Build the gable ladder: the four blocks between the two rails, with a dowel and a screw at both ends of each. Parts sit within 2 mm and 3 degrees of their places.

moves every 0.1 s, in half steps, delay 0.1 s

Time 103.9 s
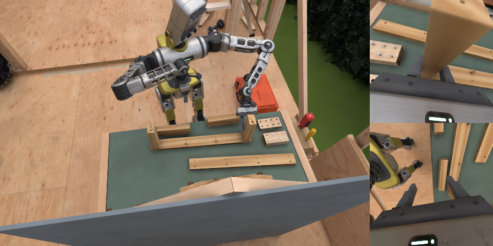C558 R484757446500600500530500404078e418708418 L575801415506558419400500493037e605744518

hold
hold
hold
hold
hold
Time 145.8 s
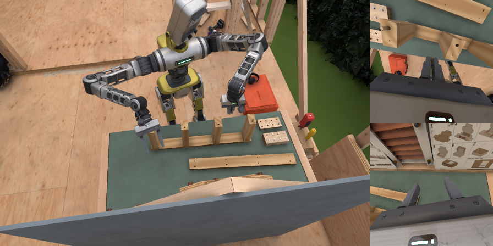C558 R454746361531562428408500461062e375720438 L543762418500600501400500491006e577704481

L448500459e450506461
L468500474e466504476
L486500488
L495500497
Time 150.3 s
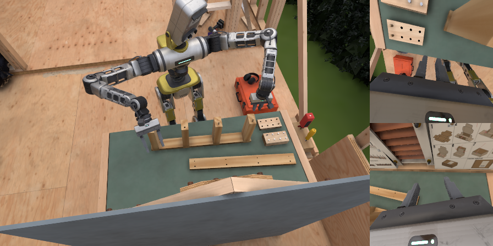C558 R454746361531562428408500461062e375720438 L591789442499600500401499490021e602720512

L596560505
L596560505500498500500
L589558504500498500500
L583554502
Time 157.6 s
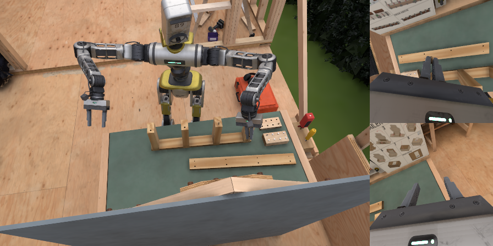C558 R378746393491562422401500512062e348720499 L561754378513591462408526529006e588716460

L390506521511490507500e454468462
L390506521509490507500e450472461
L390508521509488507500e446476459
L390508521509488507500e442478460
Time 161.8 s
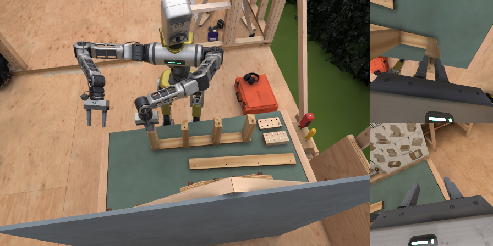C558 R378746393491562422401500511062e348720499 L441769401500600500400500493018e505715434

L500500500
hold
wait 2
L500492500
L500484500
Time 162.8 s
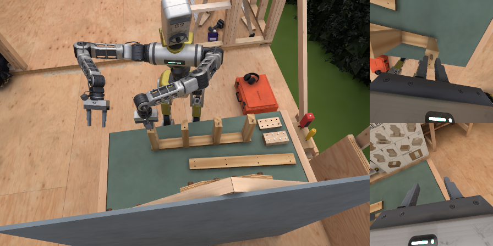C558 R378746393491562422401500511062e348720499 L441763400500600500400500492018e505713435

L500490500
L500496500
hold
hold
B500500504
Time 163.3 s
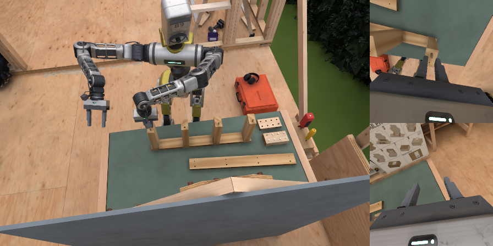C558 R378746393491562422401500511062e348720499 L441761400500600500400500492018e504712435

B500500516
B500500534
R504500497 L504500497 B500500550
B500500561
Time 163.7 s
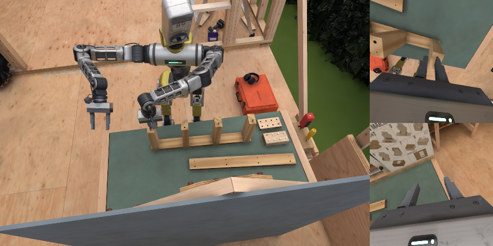C558 R387746387496562422400500505062e349720493 L449761398500600500401500486018e508712437

R504500497 L504500499 B500500566
B500500567
B500500563
B500500553
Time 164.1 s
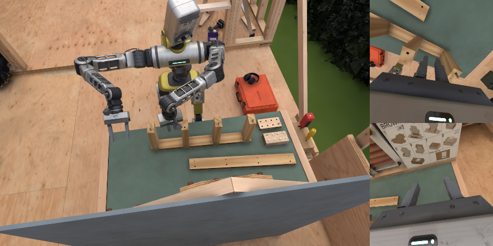C558 R418746371513562423401500483062e359720463 L476761395500600500406499465018e527712446

L498500500 B500500539
R496500503 B500500521
L496500501
R494500501 L496500501e492494501
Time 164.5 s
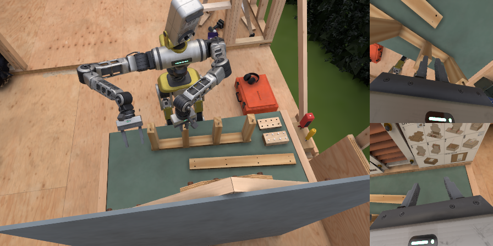C558 R429747367519562424403500476062e364720455 L485761396499600500409499458018e532712451

hold
hold
hold
L509504509500500500503
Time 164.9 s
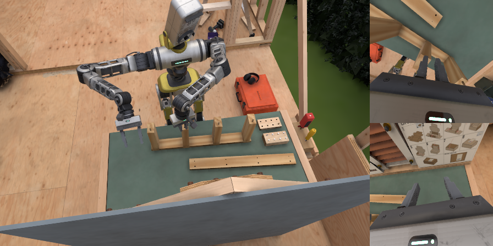C558 R428746367519562424403500476062e363720455 L484761396500600500409500458018e531711451

L521508521500502500500
L544516538
L560524554500504500500
L572528567500506500500e605484530
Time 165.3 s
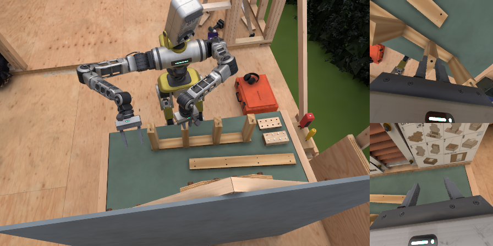C558 R428747367519562424403500476062e363720455 L491763402500600500409500459021e540709452

L577530572500506500500e604486538
L579532576502506500500e601494542
L581534575502506500500e595502547
L579534576502506500500e590504554
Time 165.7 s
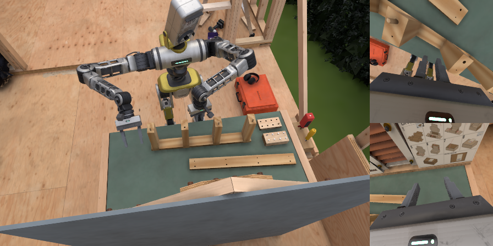C558 R428746367519562424403500476062e363720455 L507770417500600499407499463021e562707459

L580534578502506500500
L579532576502506500500
L581534575502506500500
L583534571500506498500
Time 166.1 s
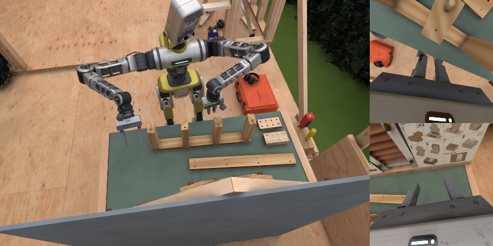C558 R428746367519562424403500476062e363720455 L524777433499600500406499467021e581709472

L586534567500506498500e570528583
L591534558502506500500e563532588
L595536547502506500500e557542591
L602538534502506500500e547546590
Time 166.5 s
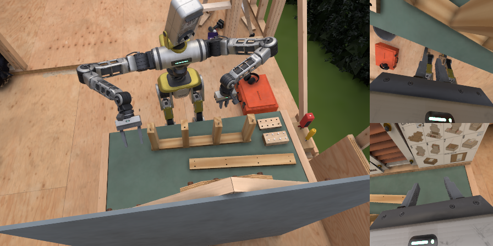C558 R428746367519562424403500476062e363720455 L543784446499600500404499472021e597716489

L604538522502506498500
L606536507500506498500
L608536495500506500500
L609534485500506500500
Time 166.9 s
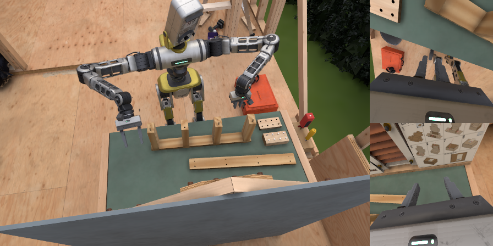C558 R428747367519562424403500476062e363720455 L565792450499600500403499476021e605726507

L606534477500506498500
L605534473500506498500
L605534473500506498500
L608532475500506498500
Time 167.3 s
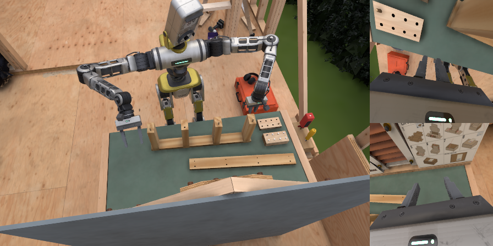C558 R428747367519562424403500476062e363720455 L588800445499600500402499480021e607731514

L605532473500506500500
L605532473500506500500
L605532473500506498500
L597532474498506498500
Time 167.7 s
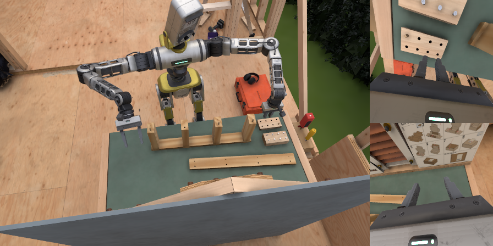C558 R428746367519562424403500476062e363720455 L611807440499600501401499484021e606734510

L585528476
L564520481498504498500
L539512487
L517504494
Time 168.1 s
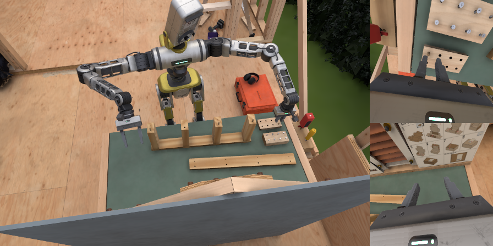C558 R428747367519562424403500476062e363720455 L627812436499600500401499488021e605736502

L505500495500500500500
L500500498
hold
hold
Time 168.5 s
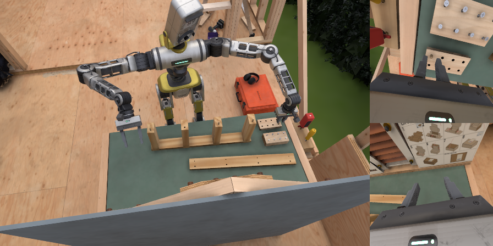C558 R428747367519562424403500476062e363720455 L629813435499600500401499488021e604737500

hold
L500506500
L500514502
L500524502
L500528502e497504492
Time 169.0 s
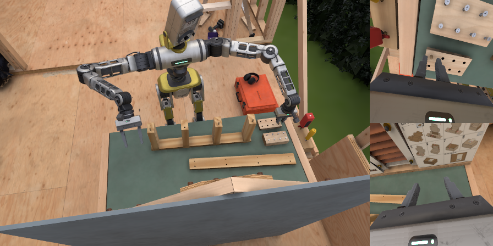C558 R428747367519562424403500476062e363720455 L629815436500600500401500488021e604737500

L500526500
L500518498
L500510500
hold
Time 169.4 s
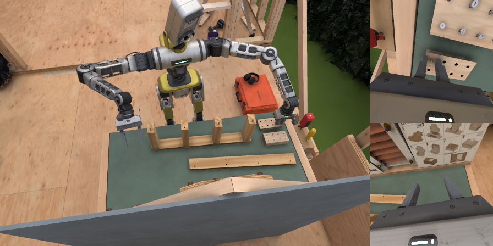C558 R428747367519562424403500476062e363720455 L629820435500600500401500488021e604739498

hold
L500500500500500500479
L500502500
hold
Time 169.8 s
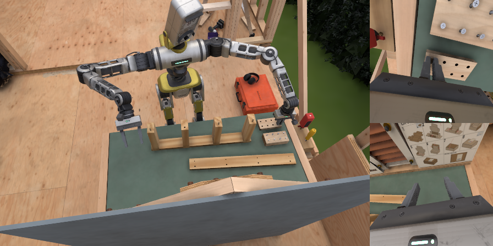C558 R428747367519562424403500476062e363720455 L629820436499600500401499488006e604739498

hold
hold
hold
hold
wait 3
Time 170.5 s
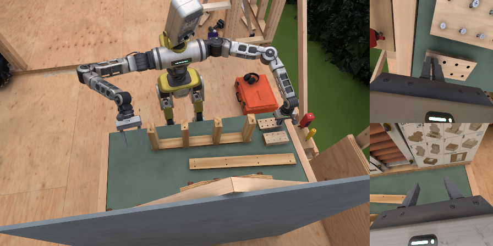C558 R428747367519562424403500476062e363720455 L629820436500600500401500488006e604739498

hold
hold
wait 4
L500488500
L500470500
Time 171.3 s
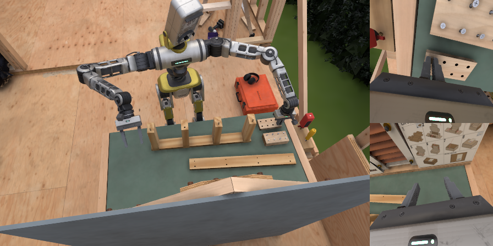C558 R428747367519562424403500476062e363720455 L629820436500600500401500488006e604739498

L500440500
L498416500
L500400500
L500390500e500462514
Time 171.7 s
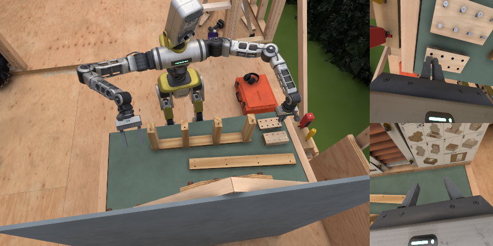C558 R428746367519562424403500476062e363720455 L629808436500600500401500488006e605735502

L500386500e497460508
L494386501e497464505
L482390501502502500500e495468505
L467396499e494468503
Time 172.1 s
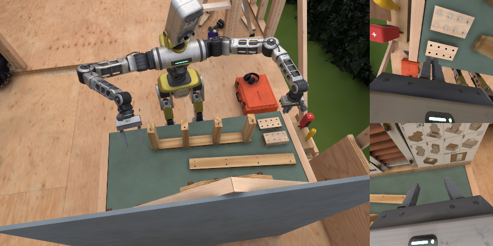C558 R428747367519562424403500476062e363720455 L628784436500600500401499488006e605728504

L441412500e495472509
L417430501e498478512
L399456502e500486512
L391478501e499490508
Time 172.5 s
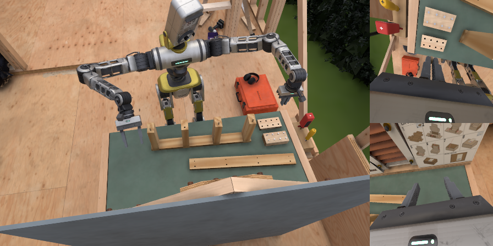C558 R428747367519562424403500476062e363720455 L617765436500600500401500489006e604722506

L387492500500502502500e498492502
L385498500e497494492
L385500500e494488487
L385504500e491484481
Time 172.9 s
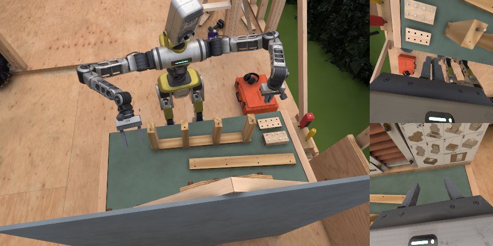C558 R428746367519562424403500476062e363720455 L593762436500600500401500489006e603720506

L385502498e486478470
L384502494e480474458
L385500488500502500500e474472447
L386500482e467470438
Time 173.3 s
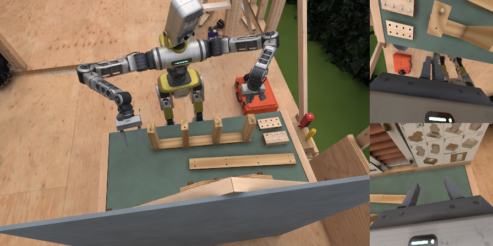C558 R428747367519562424403500476062e363720455 L569762436500600500401500489006e600715500

L387502475e458468433
L389500469e450470428
L390500465e441474425
L393500458e435478426
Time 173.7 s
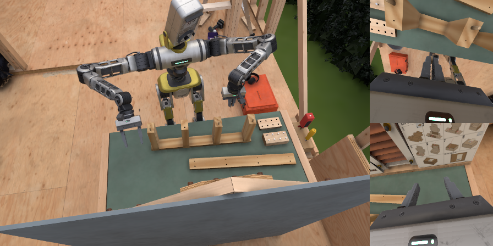C558 R428747367519562424403500476062e363720455 L545762431501600500400501490006e591708486

L397500454498502502500e427482427
L396500450e422488430
L396500450e416492433
L398500450e411498438
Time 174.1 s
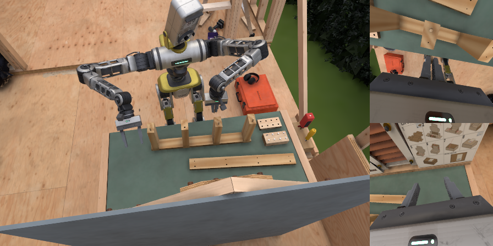C558 R428746367519562424403500476062e363720455 L522762422500600500400500491006e576704470

L400500449e405502445
L400500449e400508449
L405500453500502500500e401512457
L415500457e409514468
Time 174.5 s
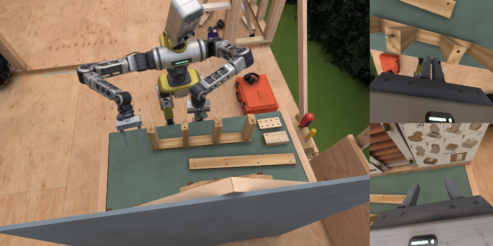C558 R428747367519562424403500476062e363720455 L501762411500600500400500491006e555705458

L439500468
L463500481
L484498490
L495498497
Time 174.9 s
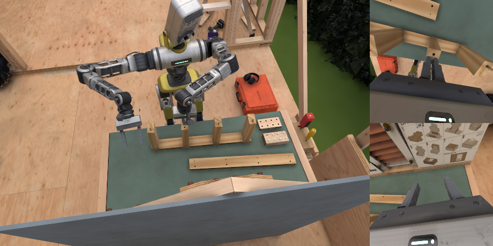C558 R428747367519562424403500476062e363720455 L486762404500600501400500492006e540707453

L500500500
hold
hold
L500508500
L500516500
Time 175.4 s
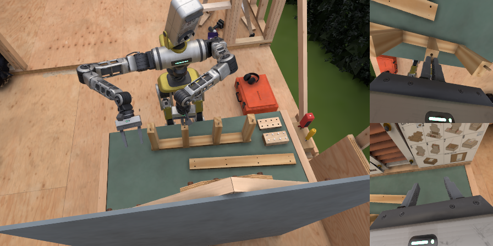C558 R428747367519562424403500476062e363720455 L486762404500600500400500492006e539708453

L500522500
L500524500
L500524500
L500520500
